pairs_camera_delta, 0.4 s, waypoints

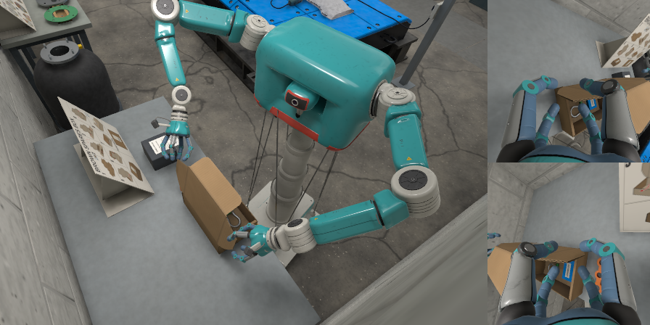R -241 -20 1111, -10 99 5, 11 -4 99, 47, tips 0 -30 123, 30 0 123, 0 30 123, -30 0 123. L -18 239 927, -76 25 60, -62 -57 -54, 48, tips 0 31 123, 30 0 123, 0 -31 123, -31 0 123. Base. Camera 1953, 5 -59 -80

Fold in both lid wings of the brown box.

R: position x=+8 y=+40 z=+11 rotation rx=-0.9 ry=-0.6 rz=-0.1 thumb thumb_x=+0 thumb_y=+0 thumb_z=+0 index index_x=+0 index_y=+0 index_z=+0 middle middle_x=+0 middle_y=+0 middle_z=+0 ring ring_x=+0 ring_y=+0 ring_z=+0 | L: position x=-19 y=+6 z=+36 rotation rx=-0.7 ry=-0.5 rz=+0.3 grip=-1 thumb thumb_x=+0 thumb_y=+0 thumb_z=+0 index index_x=-1 index_y=+0 index_z=+0 middle middle_x=+0 middle_y=+0 middle_z=+1 ring ring_x=+0 ring_y=+0 ring_z=+1 | base forward=+0 left=+0 turn_left=+0.0
